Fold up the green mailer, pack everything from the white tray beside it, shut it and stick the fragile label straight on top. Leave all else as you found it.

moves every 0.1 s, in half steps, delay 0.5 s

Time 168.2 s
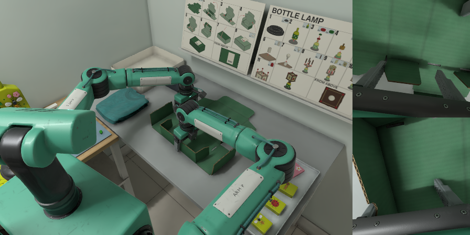C543 R500710434492599512575498566090e560640356 L503703479500600501426501433100e414636455

L456488464e462484504
L457496462495500505491e460488504
L462506466e469494504
L470512469495500505480
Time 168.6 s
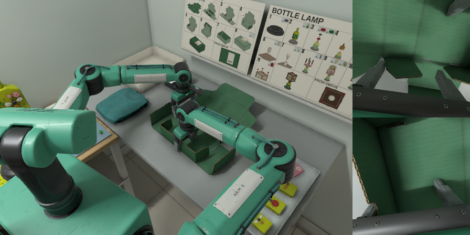C543 R500710434492599512575498566090e560640356 L499696476502600502426503433101e409632456

L479518475
L485518485497500505490
L488522487
L490524490
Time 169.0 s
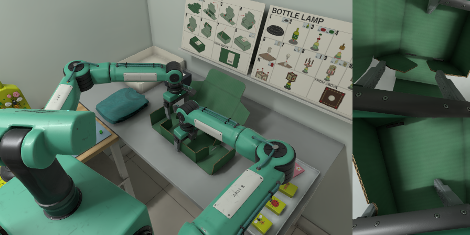C543 R500710434492599512575498566090e560641356 L492692469502600502426503433092e400628457

L492534490
R500538500 L494544491
R500514500 L499546484
R502482498 L507546477498500502508
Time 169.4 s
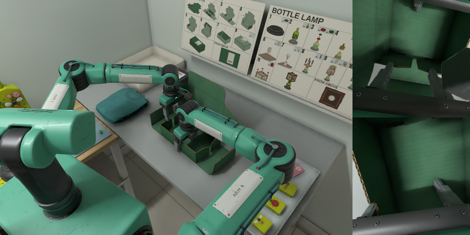C543 R500710434492599512575498566090e560640356 L488693465501600501426501433070e395628457

R506454493497506505500 L504546478
R512430490499516504519
R513426486499536504500e512458480 L489546492
R513430484497554504500e510454480
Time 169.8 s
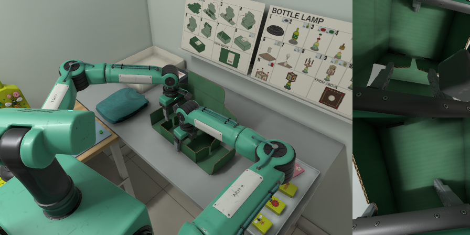C543 R500710434492599512575498566090e560640356 L488693464501600501426501433068e395628458

R516434483497562504500e508454479
R519438479497564504500e508460479
R528452471497564504500e517466469
R539468461497564504500e523472460
